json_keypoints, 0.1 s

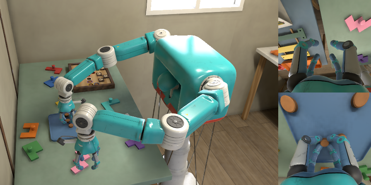R 595 -145 17, -1 0 -100, 74 67 -1, 22, tips 0 -18 123, 17 0 123, 0 18 123, -18 0 123. L 577 321 177, 1 1 -100, 52 -85 -1, 45, tips 0 29 123, 29 0 123, 0 -29 123, -29 0 123. Base. Camera 696 1074 993, -31 -77 -55, -94 33 6
{"right": {"points": [596.5, -145.4, 137.2, 579.6, -159.5, 17.4, 611.1, -131.3, 17.1], "thumb": [0.0, -17.8, 122.8], "index": [17.1, 0.0, 123.4], "middle": [0.0, 17.9, 123.1], "ring": [-18.0, 0.0, 123.0]}, "left": {"points": [576.7, 319.8, 297.1, 594.2, 293.5, 176.9, 560.6, 348.6, 177.3], "thumb": [0.0, 28.9, 122.9], "index": [28.7, 0.0, 123.2], "middle": [0.0, -29.0, 122.8], "ring": [-28.8, 0.0, 123.0]}, "base": [0.0, 0.0, 0.000]}

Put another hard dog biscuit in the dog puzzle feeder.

{"right": {"points": [596.5, -145.4, 137.2, 586.4, -153.4, 17.3, 604.3, -137.3, 17.1], "thumb": [0.0, -5.5, 117.2], "index": [0.5, 0.0, 114.3], "middle": [0.0, 1.2, 114.5], "ring": [-1.3, 0.0, 114.4]}, "left": {"points": [576.9, 319.8, 297.0, 594.3, 293.5, 176.9, 560.8, 348.6, 177.2], "thumb": [0.0, 28.1, 123.0], "index": [28.1, 0.0, 123.1], "middle": [0.0, -29.4, 122.9], "ring": [-28.5, 0.0, 122.9]}, "base": [-0.2, 0.0, 0.000]}
